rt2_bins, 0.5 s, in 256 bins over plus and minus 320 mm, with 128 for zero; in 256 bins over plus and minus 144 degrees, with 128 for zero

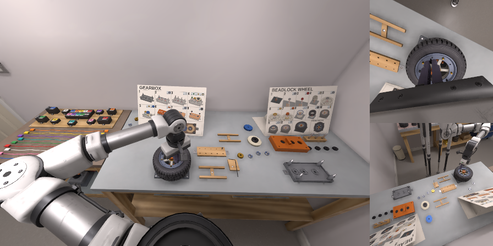R 581 35 117, 1 0 -100, -58 82 -1, 5. Base. Head 0 42. Camera 253 1 627, 74 0 -67, 0 -100 0

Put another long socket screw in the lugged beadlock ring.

0 128 128 126 128 128 128 255 128 128 128 128 128
